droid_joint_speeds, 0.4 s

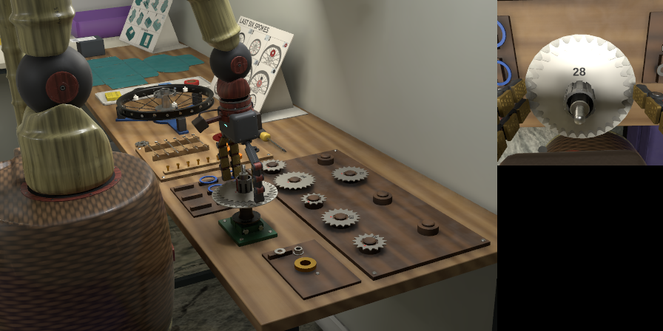R joints -8 0 41 122 1 14 1, 381 50 900, 5 1 -100, 10 -99 -1, 126. Torso joints 267. Camera -1 -1190 1487, 28 88 -38, 94 -32 -6

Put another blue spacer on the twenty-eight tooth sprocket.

[0.00, -0.07, -0.05, 0.04, -0.01, 0.09, 0.00, 0.05, 0.000]
